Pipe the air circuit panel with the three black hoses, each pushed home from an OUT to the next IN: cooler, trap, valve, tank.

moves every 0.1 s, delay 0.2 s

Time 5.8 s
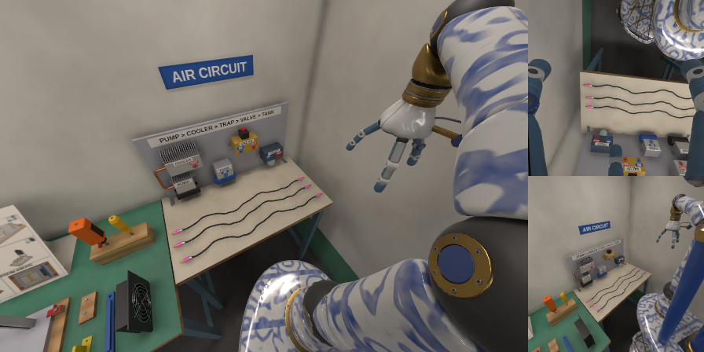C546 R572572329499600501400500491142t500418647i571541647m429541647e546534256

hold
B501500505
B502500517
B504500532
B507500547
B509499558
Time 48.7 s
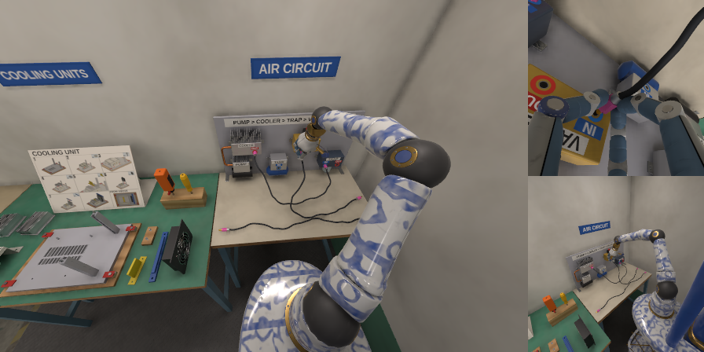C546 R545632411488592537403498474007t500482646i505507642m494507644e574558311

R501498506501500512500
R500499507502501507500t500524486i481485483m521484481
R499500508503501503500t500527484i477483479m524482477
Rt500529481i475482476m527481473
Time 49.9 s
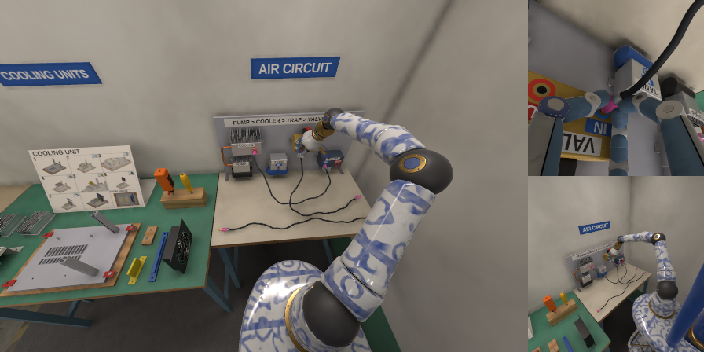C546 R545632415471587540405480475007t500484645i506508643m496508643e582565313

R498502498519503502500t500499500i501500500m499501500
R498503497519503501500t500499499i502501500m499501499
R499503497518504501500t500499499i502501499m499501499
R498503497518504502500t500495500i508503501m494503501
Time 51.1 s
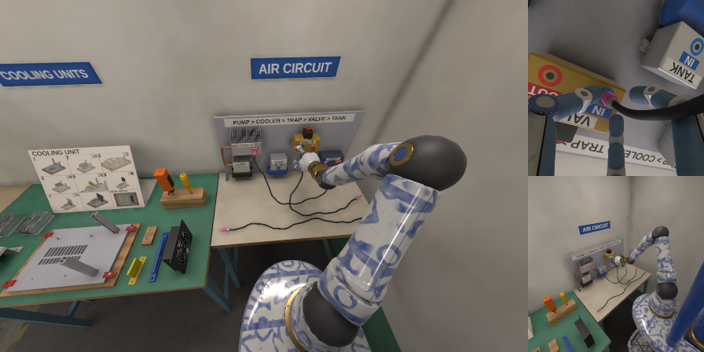C546 R545633413479527594402492480034t500475646i521513646m479513646e571552305

hold
R503501500t500502500i498498500m502499500
R505502500500500499500t500505500i496497500m504498500
R504501500i496497500
R501500501t500505500i495497500m504497500
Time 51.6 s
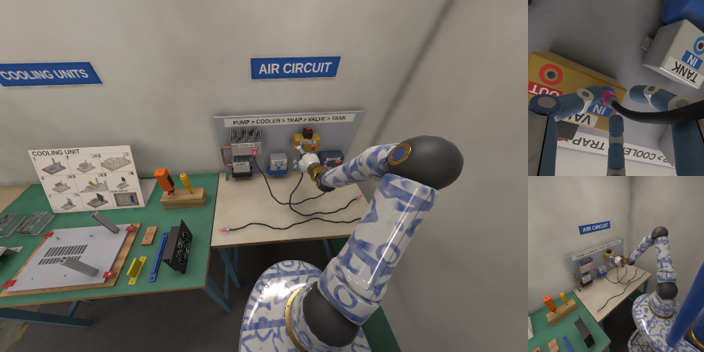C546 R546633413479526594402492481033t500476646i521512647m479512646e571553305

Rt500505500i495497500m504497500
Rt500505500i495497500
R500500501t500505500i495497500m504498500
Rt500505500i495497500m504498500
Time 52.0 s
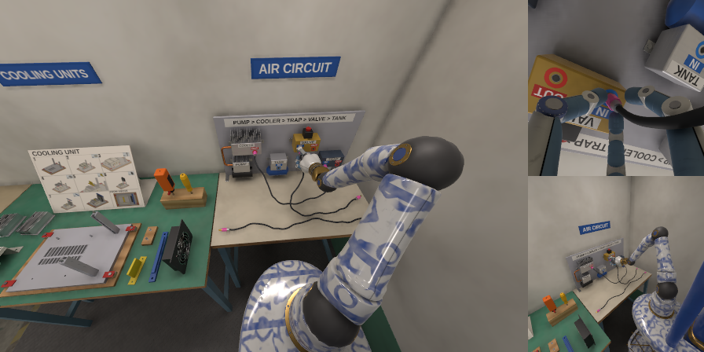C546 R546634413480526594402493481022t500482646i517509647m483510646e571553305

R500499501t500501500i495497500m504498500
R499499502t500499500i495497500m499500500
Rt500506498i492496496m507496497
R500499503t500517492i480489487m519489489
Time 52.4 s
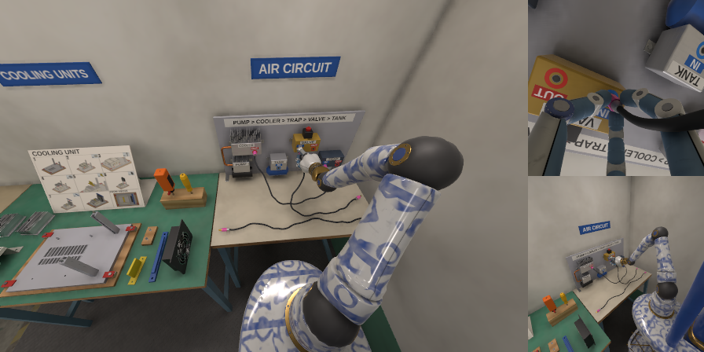C546 R546633413480526594402493481013t500485647i512506648m486508647e571553306

R501499505t500525486i471484476m528484479
R500498508t500526484i469483474m530482476
R500498512
R499498516
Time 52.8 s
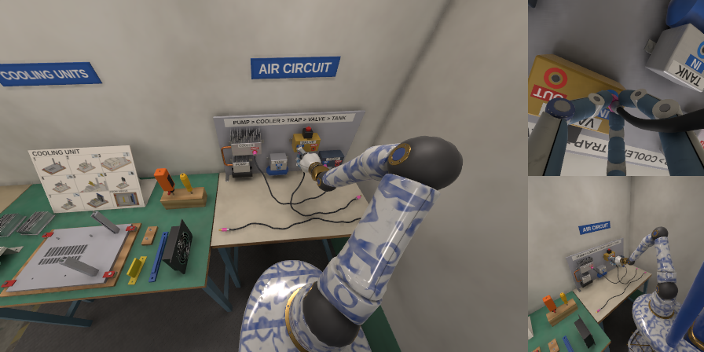C546 R546633414480526594402493481009t500488646i510506647m489508646e571553306

R498498518m528481478
R498498520
hold
hold
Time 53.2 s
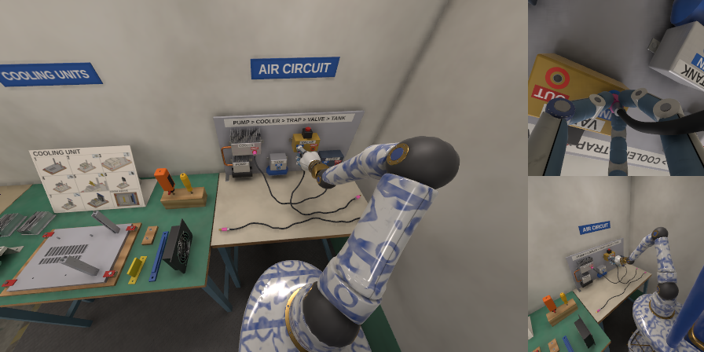C546 R547633417480527594402493481009t500489645i511505646m491510645e571554308

R498500510
R498500505
R498500501
R499500498
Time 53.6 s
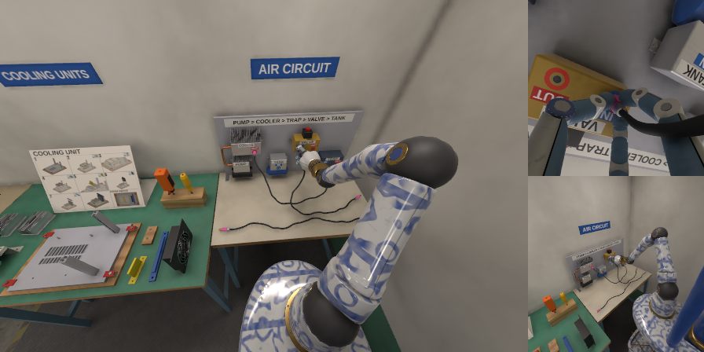C546 R547633417480527594402493481009t500490645i512505647m491511645e571554308

hold
hold
Rt500523486m527481478
Rt500515491i477488483m519485486
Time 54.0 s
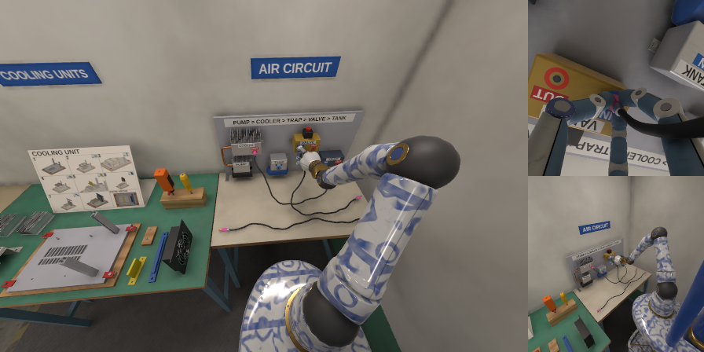C546 R547633416480526594402493481009t500489645i512505647m490510645e571553306

Rt500499498i495499495m502495497
R499499499t500487501i509507499m489502501
R500499495496499500500t500486501i511509500m487503501
R501498490492499499500t500486502i512509501m486504502
R502496483487499497500t500495501i506504501m494503501e493483477
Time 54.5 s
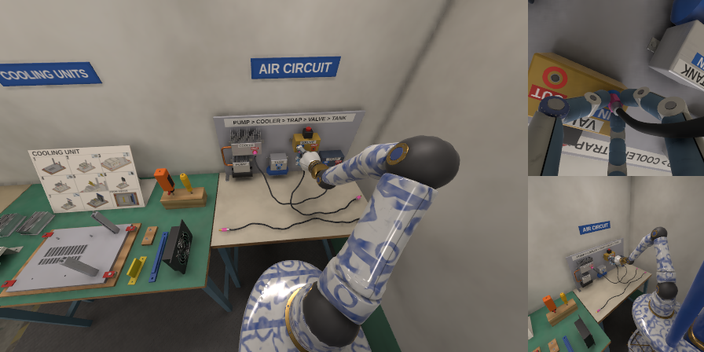C546 R546633415479528594402493480025t500478646i517510646m483511646e571552305

R502493477484499497500m499501500
R505483474485503501500t500502500i499499500m501500500
R507473475486508505500
R511465483486511506500
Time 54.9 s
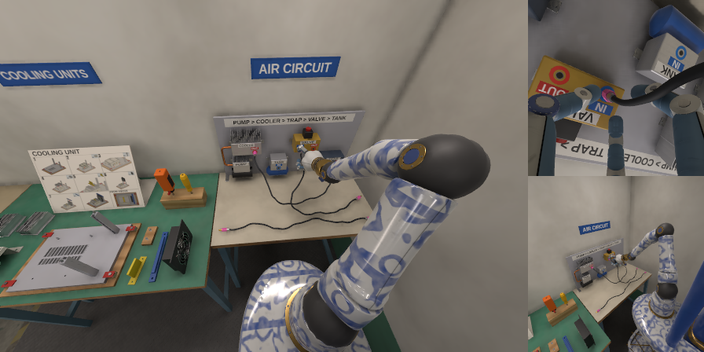C546 R547631407480545587402492481038t500473647i523514646m477513646e568546297

R516462491486512505500
R523472496487512505500
R527485496488512505500
R529500496488513504500
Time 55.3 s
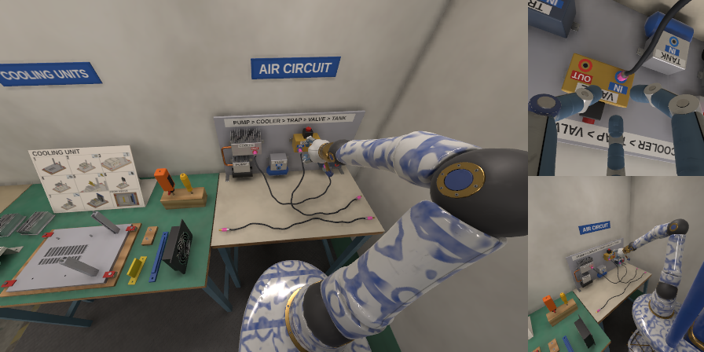C546 R553617400490561578402482501036t500474647i523513647m478513646e567540280

R531512495487513503500
R533520495487513503500
R535525495488514502500
R535528494488515501500
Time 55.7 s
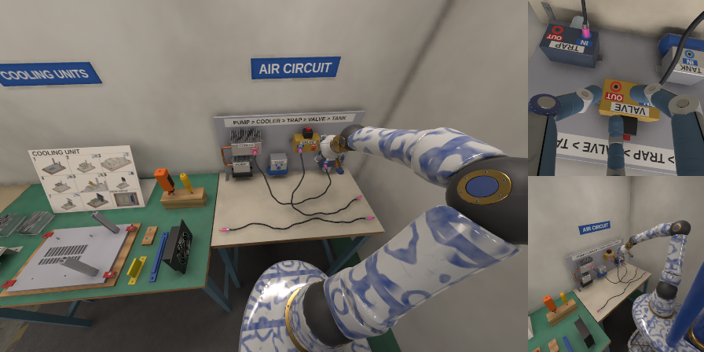C546 R569621397500577564406479526036t500474647i523513647m478513646e574543281

R535530494488515501500
R536531494489515500500
R536532494489515500500
R536531494489515499500
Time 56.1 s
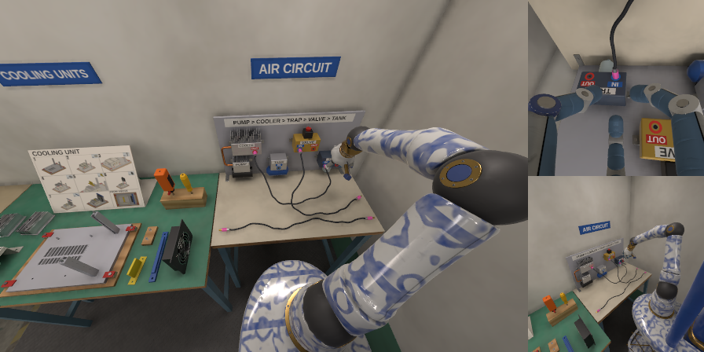C546 R585634394511587548415483550036t500474647i523513647m478513646e576547289

R536531494490516498500
R536532494491516498500
R536532494491516498500
R536532494491517497500
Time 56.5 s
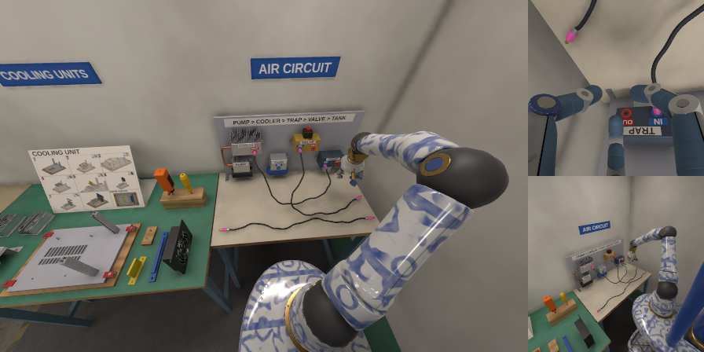C546 R601649391522593530429494570036t500474647i522513647m478513646e581554299

R535531494492517497500
R530527495494514497500
R525522496496511497500
R517515497497508498500
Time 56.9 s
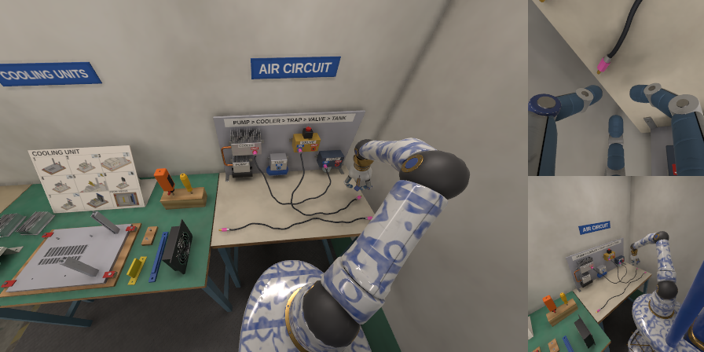C546 R615661388529595514446504584036t500474647i522513647m478513646e583562308

R510509498498506498500
R505504499
hold
hold
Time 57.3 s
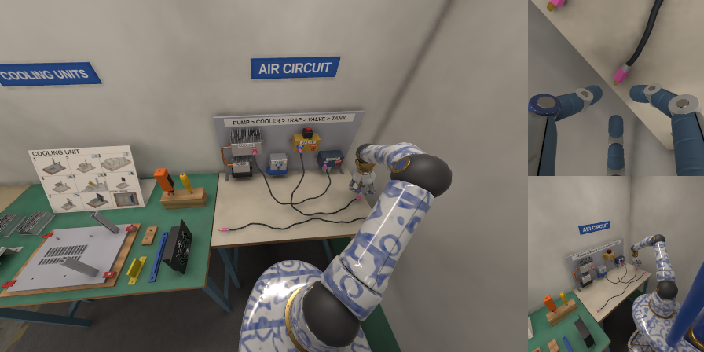C546 R622667387533594507456509589036t500474647i522513647m478513646e585569313

R500500500
R500502500
R499510500500497500500
R498520499500493501500
R498526499500493501500e508510502
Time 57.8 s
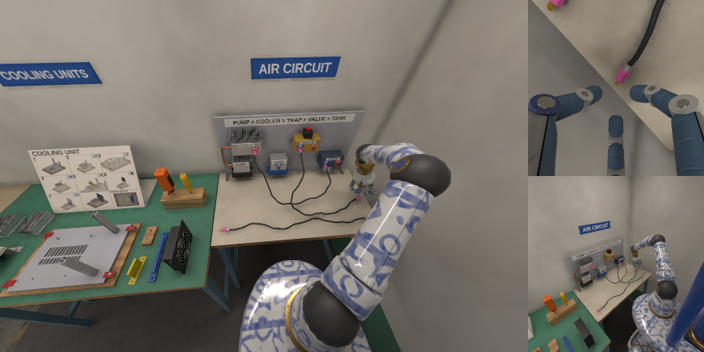C546 R622667387533594507456509589036t500474647i522513647m478513646e585569314

R499526499501495500500t500503500i498499500m502499500e507511503
R499521499t500505500i496498500m504498500e504509504
R499513499t500505500i496498500m504498500
R499507500t500505500i496498500m504498500
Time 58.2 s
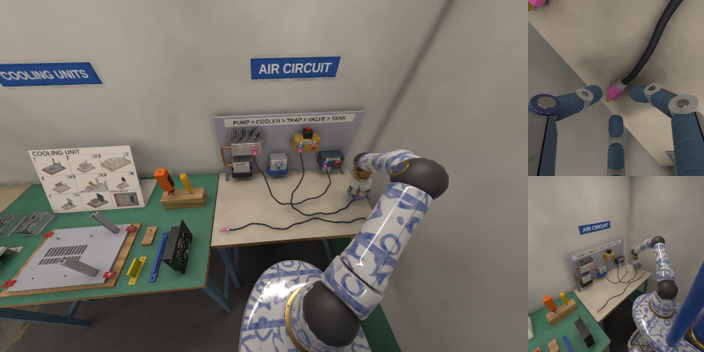C546 R621679387532594510448509585033t500476647i522512647m478512646e588574315

Rt500505500i498499501m504498500
R502504500t500505500i500500502m504498500
Rt500500499i505502503m504497500
R501504500t500499500m504497500
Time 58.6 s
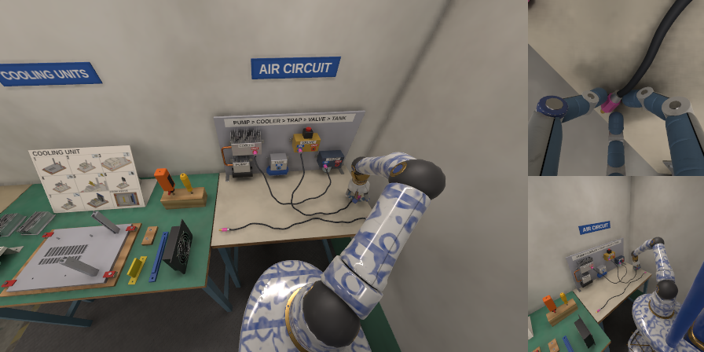C546 R621681387532594510448508585021t500481647i514508644m482510647e588574316

Rt500509497i497497499m508495496
R501505500t500518493i488493494m516490490
R502504499t500523488i481489488m522487484
R501498500i482488488m521486485
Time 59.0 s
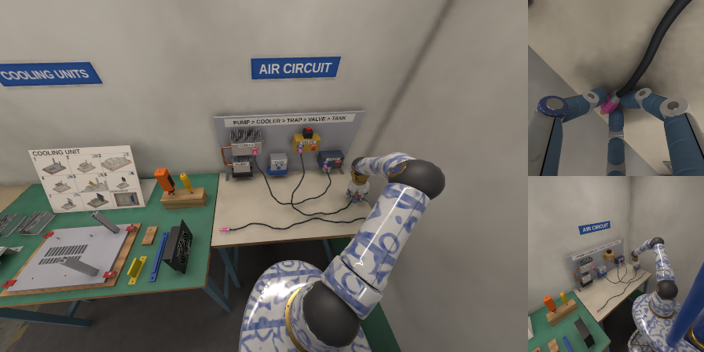C546 R621681387532594511448508585017t500481647i512507643m486509647e588574316

R501491501m516486487
R501482500t500518491i488489492m511487491
R500479499t500515493i492492495m507490494
R500486500
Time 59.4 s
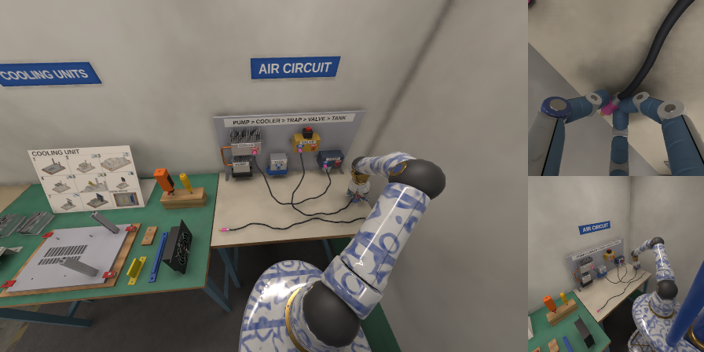C546 R621679387532594510448508585008t500484646i507508642m495509643e587572314

R500495501
hold
hold
hold
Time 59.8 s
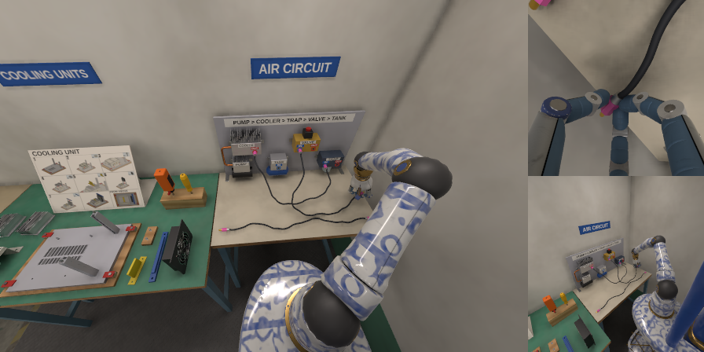C546 R621674387532594510448508585009t500484647i507508643m495509643e587571313

R500493500500495500500t500518491i488490492m510488492
R499488501500490500500t500522487i484487487m515485487
R498487505501487501500t500523487i483486486m516485486
R496490511501484502500i482486486m517484486
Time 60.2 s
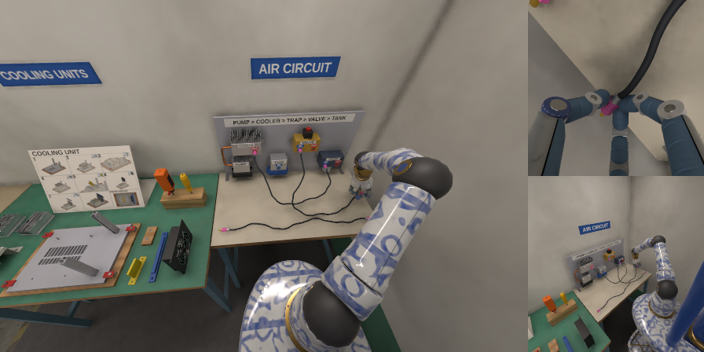C546 R621672387531594512443508582009t500484647i507508643m495509643e587569312

R495492516501483501500t500523487
R493495519501483501500
R493496521501483501500
R493497520502483501500
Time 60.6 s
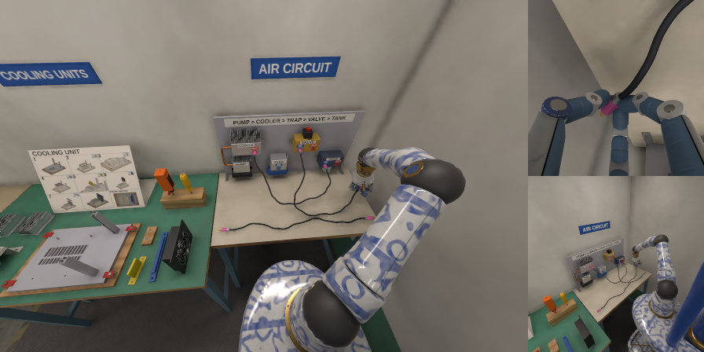C546 R619668392527594519428507569008t500484646i507508642m495509643e589569310

R491497518502482501500e511512499
R490495517501482501500
R489495513501483502500
R486495508502483502500
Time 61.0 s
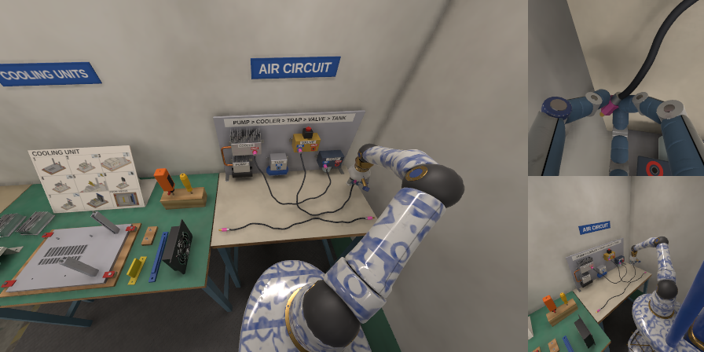C546 R616667401519594527412505547008t500484646i507508642m495509643e593574310

R484493503502483501500
R483492499501483501500
R482492499501482501500
R483493501501483501500
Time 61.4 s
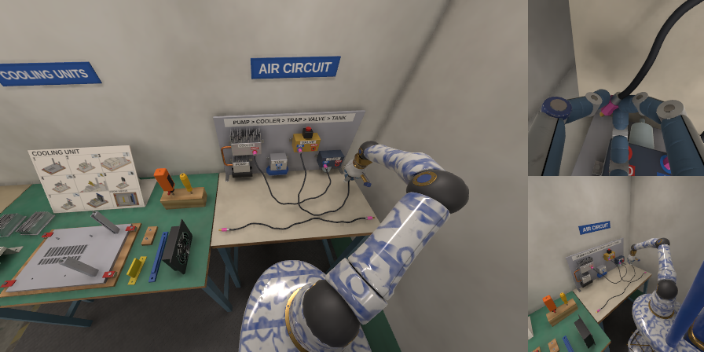C546 R608664405509594533402502519008t500484646i507508642m495509643e596576307

R488495507501486501500
R493497514501488501500
R496500514500491501500
R498501511500495501500
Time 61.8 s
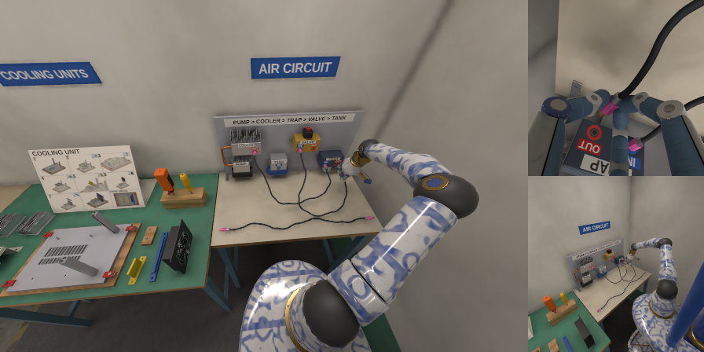C546 R603661406501594535400501498008t500484646i507508642m495509643e598577306

hold
R500500502
R500499500
R500499500500499500500
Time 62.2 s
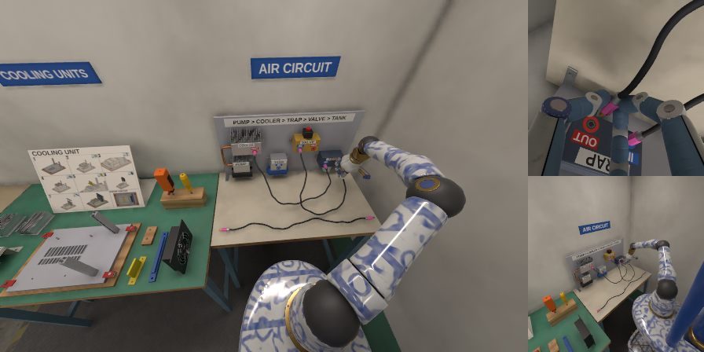C546 R601661410496593535401500489008t500484646i507508642m495509643e599581309

hold
R500500500500500500500
hold
R500499501
R500499508
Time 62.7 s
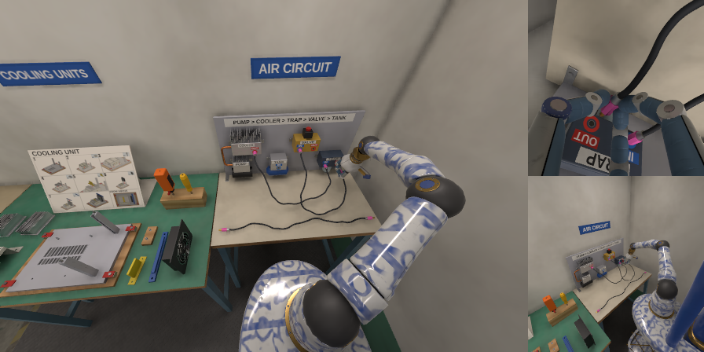C546 R601661411496593535401500489008t500484646i507508642m495509643e599582309

R500499515501501500500
R500499516
R499499512
R499499509500500496500
